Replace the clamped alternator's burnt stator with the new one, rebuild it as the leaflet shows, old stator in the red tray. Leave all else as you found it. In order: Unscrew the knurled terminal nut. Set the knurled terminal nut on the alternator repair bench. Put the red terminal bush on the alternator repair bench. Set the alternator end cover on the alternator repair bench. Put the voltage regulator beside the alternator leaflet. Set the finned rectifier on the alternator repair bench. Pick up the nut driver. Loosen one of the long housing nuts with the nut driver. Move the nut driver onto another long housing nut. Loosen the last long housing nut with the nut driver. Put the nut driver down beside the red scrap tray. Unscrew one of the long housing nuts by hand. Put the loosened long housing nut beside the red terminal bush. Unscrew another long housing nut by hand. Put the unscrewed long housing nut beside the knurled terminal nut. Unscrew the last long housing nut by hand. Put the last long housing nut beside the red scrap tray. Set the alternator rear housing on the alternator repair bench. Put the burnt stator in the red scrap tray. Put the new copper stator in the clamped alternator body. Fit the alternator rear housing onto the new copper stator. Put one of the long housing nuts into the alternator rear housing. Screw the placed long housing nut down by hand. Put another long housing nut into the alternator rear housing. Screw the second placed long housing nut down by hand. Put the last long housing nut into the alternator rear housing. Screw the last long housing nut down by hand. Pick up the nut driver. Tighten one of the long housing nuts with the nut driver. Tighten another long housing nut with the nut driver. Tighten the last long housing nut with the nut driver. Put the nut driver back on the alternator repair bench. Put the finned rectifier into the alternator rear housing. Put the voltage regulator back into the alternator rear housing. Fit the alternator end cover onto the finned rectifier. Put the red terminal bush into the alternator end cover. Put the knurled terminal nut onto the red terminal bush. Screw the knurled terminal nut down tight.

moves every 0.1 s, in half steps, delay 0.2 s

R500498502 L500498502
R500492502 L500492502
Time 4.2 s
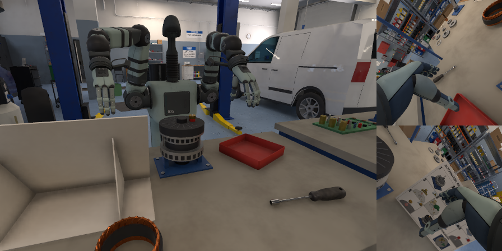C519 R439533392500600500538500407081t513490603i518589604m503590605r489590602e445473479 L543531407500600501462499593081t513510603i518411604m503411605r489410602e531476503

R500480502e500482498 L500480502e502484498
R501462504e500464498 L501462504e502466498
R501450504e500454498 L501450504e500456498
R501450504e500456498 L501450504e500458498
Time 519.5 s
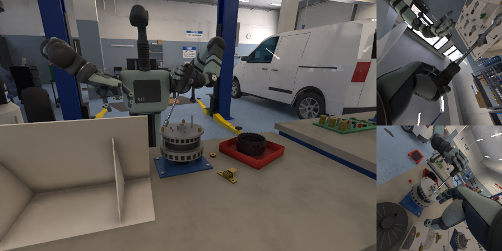C519 R442535401521598504596479520053t513507604i520572605m506572606r492534555e367490451 L496513413525499403590538523017t516476603i520447604m503447604r490446601e534481512

hold
L498500502502500500500
L496504503
L496504503
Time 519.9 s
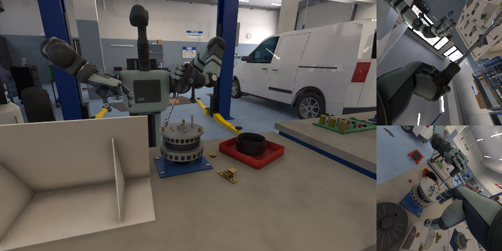C519 R442535401521598504596479520053t513507604i520572605m506572606r492534555e367490451 L496513413524500403590538522017t515476603i519447604m504447604r490446601e534481512

L496504501502498502500
L496502499507486503500
L494500499509480504500
L490500502498510498500t502461478r501507498
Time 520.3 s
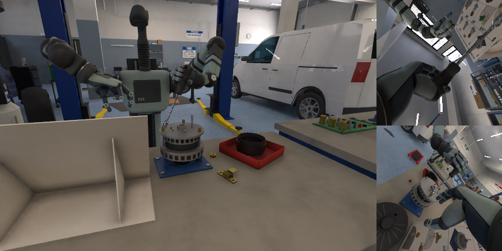C519 R442535401521598504596479520053t513507604i520572605m506572606r492534555e367490451 L496515413525502403589538524017t515476603i519447604m504447604r490446601e534481512

L492500502484538493500
L498502498495510497500
L495502495513472505500
L486498501504490501500e492492500
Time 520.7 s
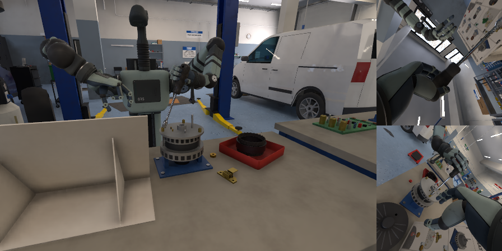C519 R442535401521598504596479520053t513507604i520572605m506572606r492534555e367490451 L494514412518498402591538516017t513476603i519447604m504447604r491445601e534482511

L487498505486528493500e535542483
L500502500495510497500
L504506497513472505500
L496502503509476504500
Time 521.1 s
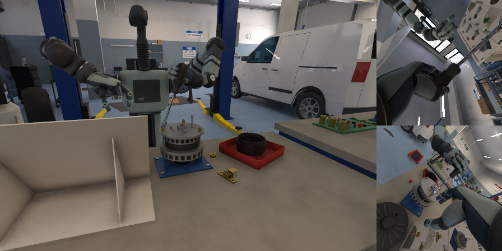C519 R441535401521598504596479520053t513507604i520572605m506572606r492534555e366490451 L492514412518498402591537516016t513476603i519447604m504446604r491445601e534482510

L493500507495506497500
L501502504493516495500
hold
hold
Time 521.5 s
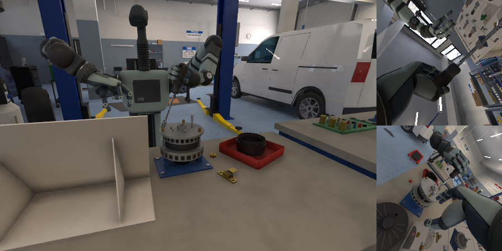C519 R442535401521598504596479520053t513507604i520572605m506572606r492534555e367490451 L492514412525501403589538524016t513476603i519447604m504447604r491445601e531480511

hold
L481494498499514486500
L467488490501520475500t505461478i498525487m500511495r500509497
L464490485511498475500
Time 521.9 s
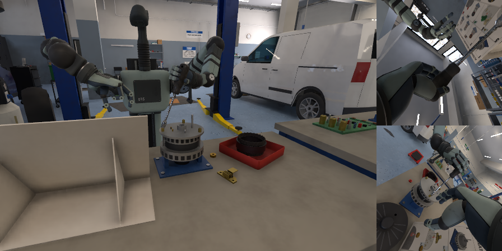C519 R442535401521598504596479520053t513507604i520572605m506572606r492534555e367490451 L492514412523500403590537521016t513476603i519447604m504447604r491445601e532481510

L462494485521468483500e395424517
L463494491517470484500t506461478i500524488e391432516
L466494493506512478500e462484495
L474496491501536477500
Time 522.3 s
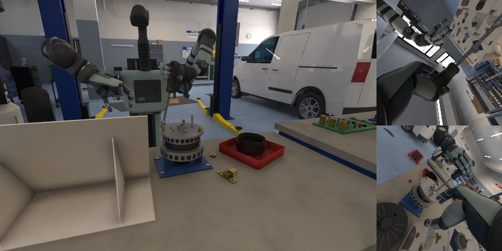C519 R443535401521598504596479520053t513507604i520572605m506572606r492534555e367490451 L487512408526504404594522526016t512476603i516448604m504447604r490445601e521472512

L483500489505508483500
L480502490511466485500
L471496496509474484500
L472494502503516485500
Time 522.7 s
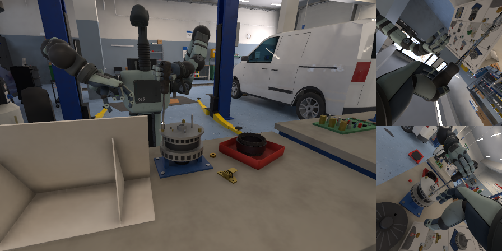C519 R443535400520598504596479520053t513507604i520572605m506572606r492534555e367490451 L481513405523506403597506524015t513476603i517448604m504448604r490446601e513468512

L492496500502530489500
L510500498501508496500
L506498501500490500500
hold
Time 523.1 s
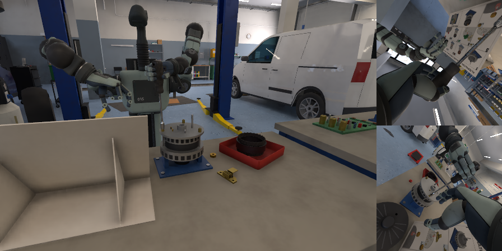C519 R441535401521598504596478520053t513507604i520572605m506572606r492534555e366490451 L475512405520507402598495520015t513475603i517448604m504448604r490446601e507466513

L493494507498496500500
L499498504
hold
hold
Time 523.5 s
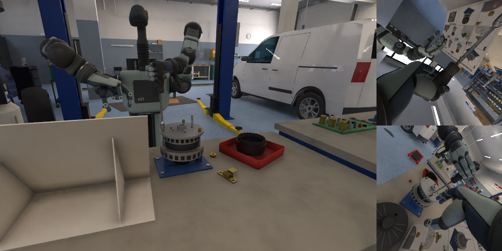C519 R442535401521598504596479520053t513507604i520572605m506572606r492534555e367490451 L476512405525507404597495525014t514475603i517448604m504448603r490447601e504465514

hold
Lt503470486i499518492m500507497r500506498
Lt501489497i500506498m500502499r500502499
Lt500501500i501500500m500499500r500499500
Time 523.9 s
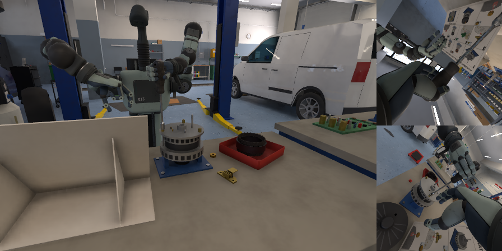C519 R442535401521598504596479520053t513507604i520572605m506572606r492534555e367490451 L476512405525507404597495525014t514475603i517448604m504448603r490447601e504465514

Li502494502
Lt499509502m500496501r500496501
Lt500507501i500494501m500495501r500495501
Lt499508501i500490501m500492501r500492501
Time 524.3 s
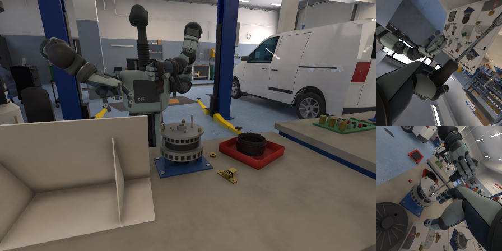C519 R442535401521598504596479520053t513507604i520572605m506572606r492534555e367490451 L476512405525507404597495525011t514472602i517449603m504449603r490447601e504465514

Lt499510501i500487501m500489501r500489501
Lt499511501i500487501m500488501r500489501
hold
Li500497501
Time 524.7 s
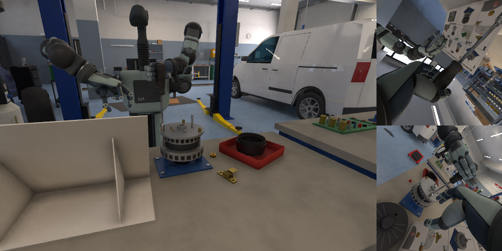C519 R442535401521598504596479520053t513507604i520572605m506572606r492534555e367490451 L476512405525507404597495525033t513483604i517437605m504438604r490437602e504465513

hold
hold
hold
hold
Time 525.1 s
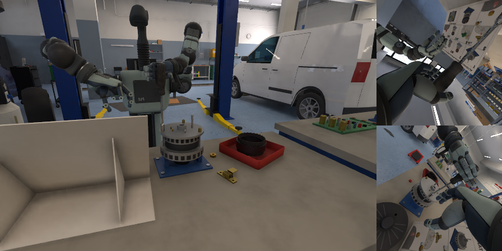C519 R442535401521598504596479520053t513507604i520572605m506572606r492534555e367490451 L476512405525507404597495525045t512489604i517431606m504432605r490432602e504465513

hold
Lr499499500
L503500504
hold
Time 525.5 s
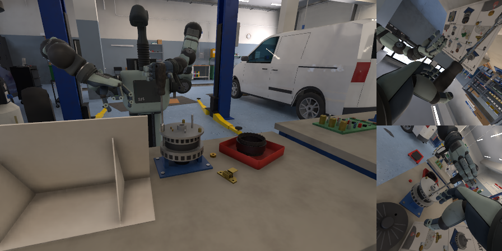C519 R442535401521598504596479520053t513507604i520572605m506572606r492534555e367490451 L476512405525507404597495525045t512490604i517431606m504432605r490432602e504465513

hold
hold
hold
L501498504
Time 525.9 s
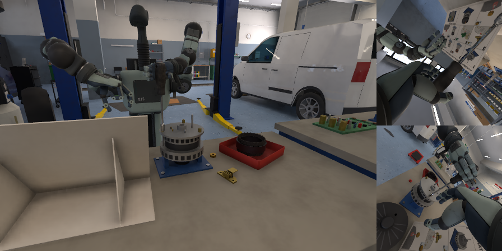C519 R442535401521598504596479520053t513507604i520572605m506572606r492534555e367490451 L477512405525507404597495525045t512490604i517431606m504432605r489431602e504465513

L500502510494502501500
L499504516490504502500
L500508518489506504500
L499506516491504504500
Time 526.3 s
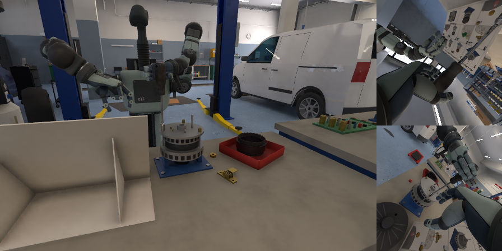C519 R442535401521598504596479520053t513507604i520572605m506572606r492534555e367490451 L476512406524505403597497524045t512490604i517431606m504432605r489431602e505465513

L500502510495502503500
hold
hold
Lt500498500i500501499m500501500r500502500
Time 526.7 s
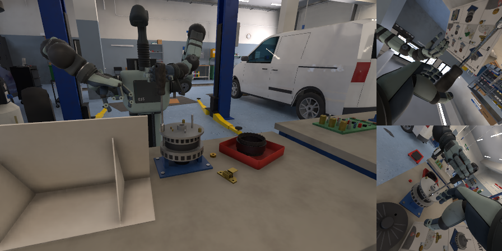C519 R442535401521598504596479520053t513507604i520572605m506572606r492534555e367490451 L476513408522501402598500522045t512490604i517431606m504432605r489431602e508467512

Lt500494500i500505499m500505500r500505500
Li500505500
Li500505500m500505500r500505500
Lt500497500i500504500m500504500r500506500
Lt500497500i501505500m500504500r500506500
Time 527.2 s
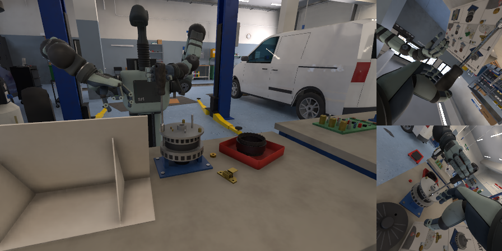C519 R442535401521598504596479520053t513507604i520572605m506572606r492534555e367490451 L476513408522501402598500522036t512485604i517436605m504436605r489435602e509467512

Lt500497500m500504500r500506500
Lt500501500i500504500m500505500r500501500
Li500505500m500499500
Lt501491498i500504499m500502499r501503499
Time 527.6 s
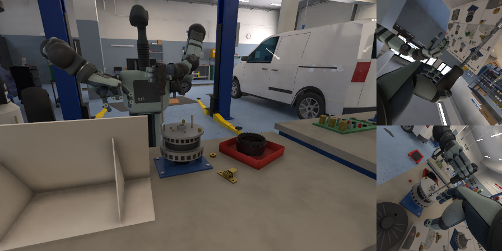C519 R442535401521598504596479520053t513507604i520572605m506572606r492534555e367490451 L476513408522501402598500522031t512484604i518441605m504440605r489441603e509467512

Lt503470491i499513496m500507497r501505499
Lt505455480i499522491m500513496r501507498
Lt506454475i499525489m500514495r500508498
Lt506454475i499527488m501515494
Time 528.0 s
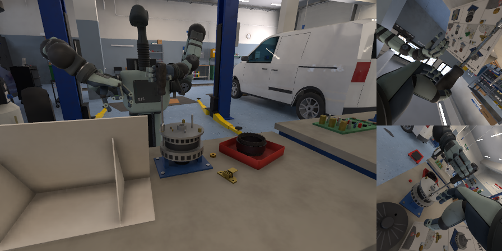C519 R442535401521598504596479520053t513507604i520572605m506572606r492534555e367490451 L476513408522501402598500522028t513483604i518443605m504442605r490442602e509467512

Li499528488m501516494
Lt506455474r501509497
Li498527488
L501500504498500500500
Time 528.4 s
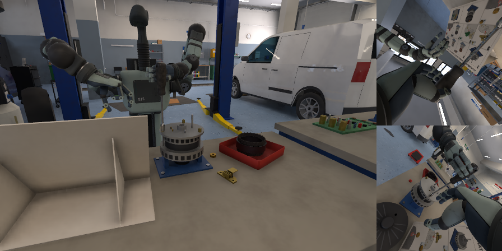C519 R442535401521598504596479520053t513507604i520572605m506572606r492534555e367490451 L476513408522500402598500522025t513481604i518444605m504443605r489442602e508467512

L500498502
L502492500502500500500
L502488498504502499500
L502490500502514500500t505453473i497526488r500507498
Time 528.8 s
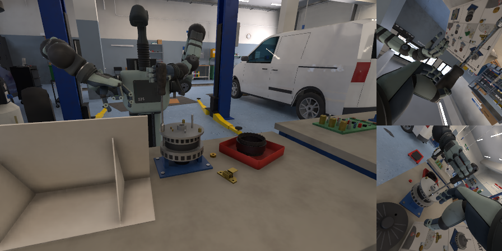C519 R442535401521598504596479520053t513507604i520572605m506572606r492534555e367490451 L476513408522500402598500522025t513481604i519445605m504444605r490443602e508467512

L502494502500526502500
L505496503498532502500
L507496505498532500500
L505496505498532500500
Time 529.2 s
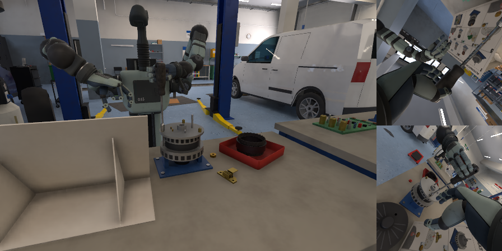C519 R442535401521598504596479520053t513507604i520572605m506572606r492534555e367490451 L476513407510502401599499510025t514481604i520445605m504444605r490443602e512468511

L503496504500530500500
L503496504500520500500
hold
hold
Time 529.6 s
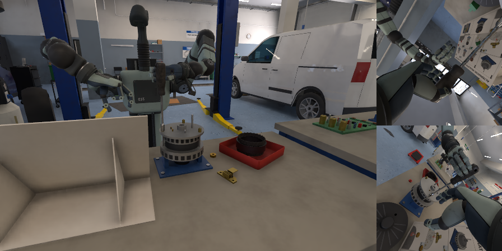C519 R442535401521598504596479520053t513507604i520572605m506572606r492534555e367490451 L476513408489502401599499489025t514481604i520445605m504444605r490443602e519473508

hold
L500496502500516500500
L502496502500530500500
L504496501498524500500
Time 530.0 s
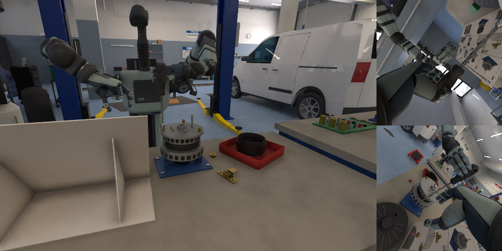C519 R442535401521598504596479520053t513507604i520572605m506572606r492534555e366490451 L476513408487502401599499487025t514481604i520445605m504444605r490443602e520474507

L503496504
hold
hold
L500496502500516500500
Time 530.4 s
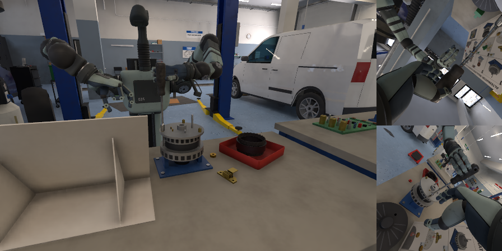C519 R442535401521598504596479520053t513507604i520572605m506572606r492534555e367490451 L476513408474501403597499474025t514481604i520445605m504444605r490443602e524479504

L502496502500530500500
L504496501500524500500
hold
hold
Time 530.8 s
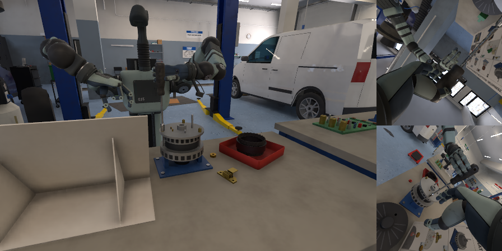C519 R442535401521598504596479520053t513507604i520572605m506572606r492534555e366490451 L476513408464502407593499464025t514481604i520445605m504444605r490443602e526482501

hold
L500496502500516502500
L504496501500530500500
L504498501500524500500
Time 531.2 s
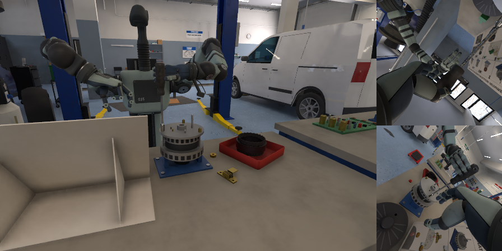C519 R442535401521598504596479520053t513507604i520572605m506572606r492534555e366490451 L476513408460502408592499460025t514481604i520444605m504444605r490443602e526484500

hold
hold
L496496503500518500500e514548477
L500498500500530500500
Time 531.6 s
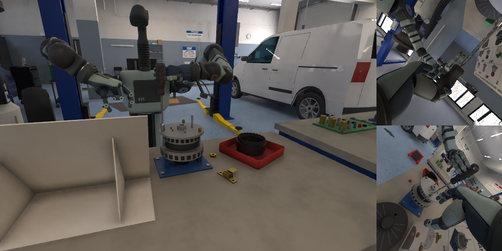C519 R442535401521598504596479520053t513507604i520572605m506572606r492534555e366490451 L477513408448502414586499448025t514481604i520444605m504443605r490443602e528490495

L506498499500522500500
L500498502500510500500
Lt503454473i497527487r501506499
hold
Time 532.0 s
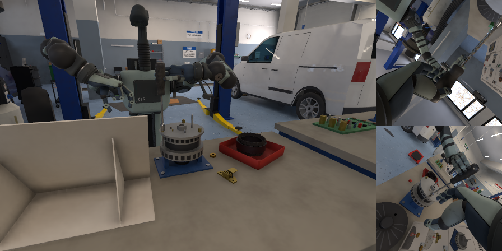C519 R443535400521598504596479520053t513507604i520572605m506572606r492534555e366490451 L477513407438502422578499438025t514481604i520444605m504443605r490443602e531499490

L496498503500504500500
L496496503500514500500e501550477
L493494506500524500500
L500496502500524502500
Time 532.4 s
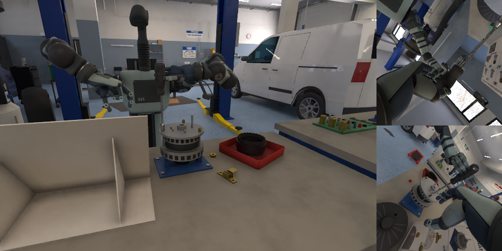C519 R442535401521598504596479520053t513507604i520572605m506572606r492534555e366490451 L476513407436502423577499436025t513481604i517444605m504443605r490442602e531501490

L502498502
hold
Lt503455474i500529487r501508498
hold
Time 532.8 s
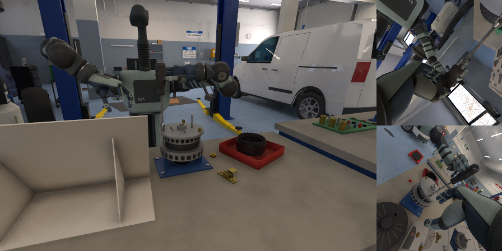C519 R442535400521598504596479520053t513507604i520572605m506572606r492534555e366490451 L477513407427502431569499427025t513480604i516443605m504442605r490442602e529515483

L493498506500506500500
L491496504500514498500
L496498501500518500500
L500500502500520500500
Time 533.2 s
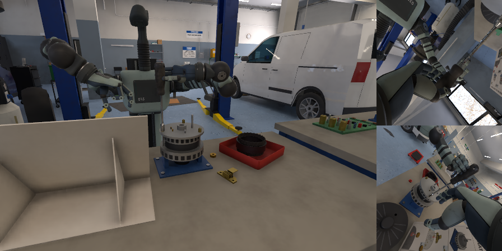C519 R442535401521598504596479520053t513507604i520572605m506572606r492534555e366490451 L477512407426501432568499426025t513480604i518443605m504442605r490442602e528517482

L499500506500518500500
hold
hold
L496500503502512500500m500517492
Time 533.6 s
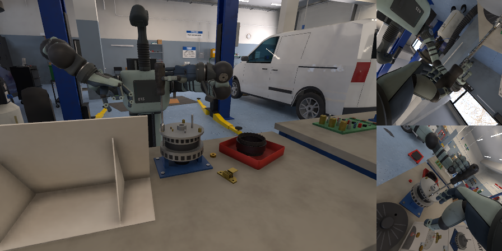C519 R442535401521598504596479520053t513507604i520572605m506572606r492534555e366490451 L477512407418501442558499418025t513480604i519443606m504442606r491442603e524526478

L496500503502520500500
L497500505500518500500
hold
hold
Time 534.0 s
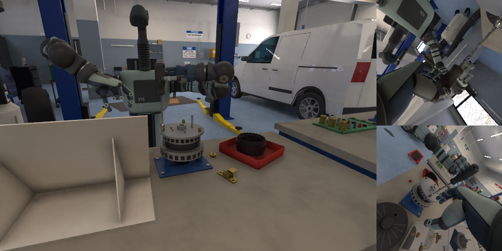C519 R442535401521598504596479520053t513507604i520572605m506572606r492534555e366490451 L477512407414501448552500414025t513480604i519443606m503442606r491441603e521527476

hold
Lt500475491i499516495m501509497r500504499
Lt499500500i500500501m500501500r500501500
Lt500501500i500499500m500499500r500499500
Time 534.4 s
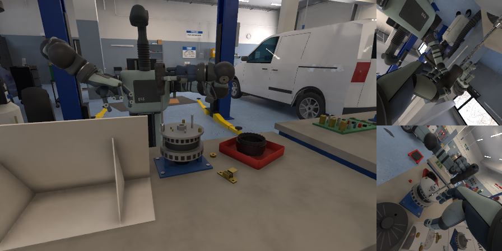C519 R442535401521598504596479520053t513507604i520572605m506572606r492534555e366490451 L477512407414501450550499414025t513480604i519442606m503442606r490441603e520527476

hold
Lt500500499i500500499m500500499r500499500
Li500500499m500499500r500499500
Lt500504500i500496500m500496500r500495500
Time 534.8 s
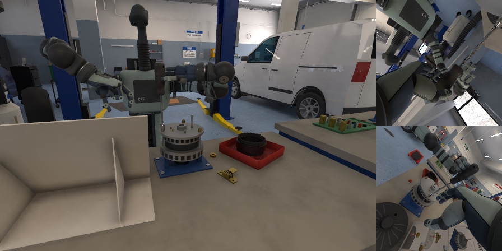C519 R442535401521598504596479520053t513507604i520572605m506572606r492534555e366490451 L477512407413501450550499413030t514483604i519440606m504440606r490440603e519527476

Lt499507500i499492499m500492499r500492499
Lt499510500i499489499m500490499r500491499
Lt499505501i499494500m500494500
Li500499500m500499500r499498500
hold
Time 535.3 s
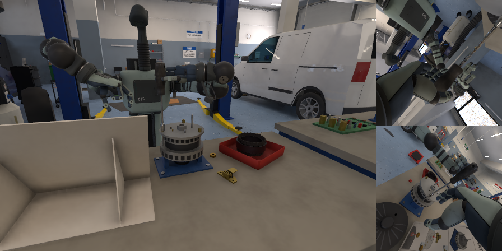C519 R442535401521598504596479520053t513507604i520572605m506572606r492534555e366490451 L477512407413501451549499413040t513487604i518435605m504434605r490434602e519527475

Lt500499500i500501500
Lr500501500
Lt500499500
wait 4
L499498506
hold
hold
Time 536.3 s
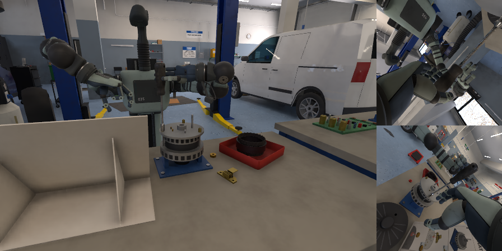C519 R442535401521598504596479520053t513507604i520572605m506572606r492534555e366490451 L477512407413502451549499413046t512490605i518431605m504431605r489431602e519527475

L499500506
hold
L499500504500498500500
L499498504500492500500
L499498506500484500500
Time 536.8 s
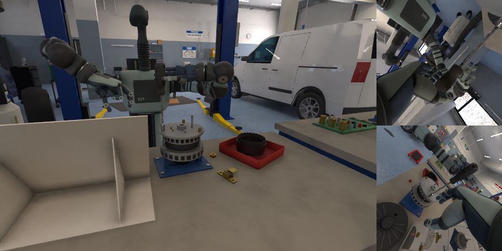C519 R442535401521598504596479520053t513507604i520572605m506572606r492534555e366490451 L476513408413502451549499413046t512490605i518431605m504431605r489431602e520527476

L499498506500478500500
L495498507498478500500
L494498509498480500500
L490498512498484500500e517446521
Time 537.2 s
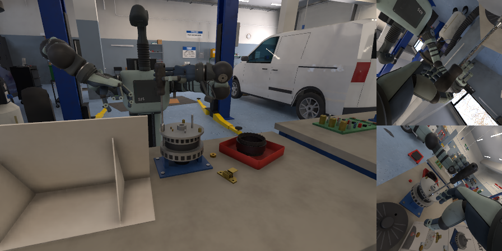C519 R442535401521598504596479520053t513507604i520572605m506572606r492534555e366490451 L476513407417502444556499417046t512490605i518431605m504431605r490431602e524525478

L494500511500484500500e516430529
L498500511500482502500e512424530
L504500509500480502500
L501500506500474502500
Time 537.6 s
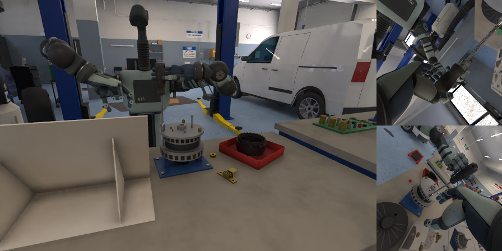C519 R442535401521598504596479520053t513507604i520572605m506572606r492534555e366490451 L475512408427501431569499427046t512490605i518431605m504431605r490431602e528513483

L499500504500466502500e504420550
L497500505500462500500e505428556
L495502507500462500500
L495502507500462500500
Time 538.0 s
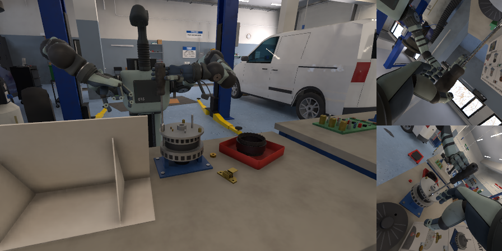C519 R442535401521598504596479520053t513507604i520572605m506572606r492534555e366490451 L476512408439501421579500439046t512490605i518431605m504431605r490431602e529495492

L495500505500462500500
L495500503500462500500
L495500503500462500500
L495500503500462500500
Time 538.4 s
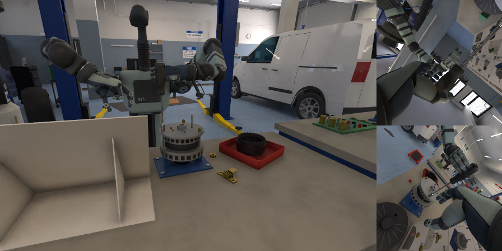C519 R442535401521598504596479520053t513507604i520572605m506572606r492534555e367490451 L476513408467500406594500467046t512490605i518431605m504431605r490431602e527482503

L493500504500462500500
L493500504500462502500
L495498503500462502500
L495500503500464500500
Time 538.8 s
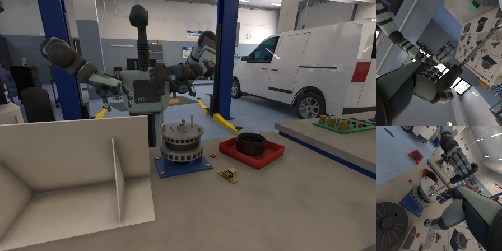C519 R442535401521598504596479520053t513507604i520572605m506572606r492534555e367490451 L476513408494500400600500494046t512490605i518431605m504431605r490431602e521474508

L496500503500466500500e453476510
L496500501500472500500
L498498502500478500500
L498498502500486500500
